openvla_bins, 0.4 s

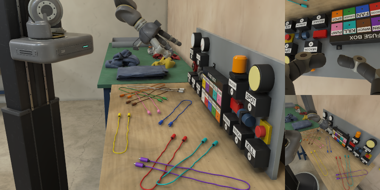R 127 -177 1284, 72 70 1, 29 -31 91, 19, tips 0 -23 158, 30 125 157, 0 19 160, -30 125 157. Base. Camera 573, -1 -95 -32

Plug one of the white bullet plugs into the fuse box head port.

128 128 128 128 128 128 18 128 130 127 128 127 129 128 125 126 128 127 129 127 128 131
